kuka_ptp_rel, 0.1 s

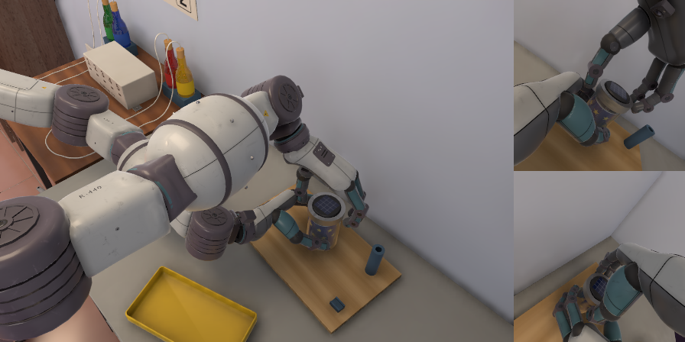R joints -39 135 68 82 63 -82 93, 924 -402 127, 1 -4 -100, 60 -80 4, 82, tips 21 7 153, 34 110 155, 9 110 155. L joints 104 -17 -84 54 -4 -73 160, 923 -410 51, 71 -56 -43, -62 -79 1, 57, tips 22 -24 153, 30 -100 155, 6 -104 154. Torso joints 278. Camera 588 -840 809, 26 62 -74, 92 -39 0

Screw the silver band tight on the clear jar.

R: PTP_REL {A1 0.20, A2 -2.30, A3 0.18, A4 0.94, A5 1.80, A6 6.51, A7 -9.92}
R: GRIP(82.3)
L: PTP_REL {A1 0.01, A2 0.02, A3 0.00, A4 0.11, A5 -0.02, A6 -0.08, A7 0.00}
L: GRIP(42.7)
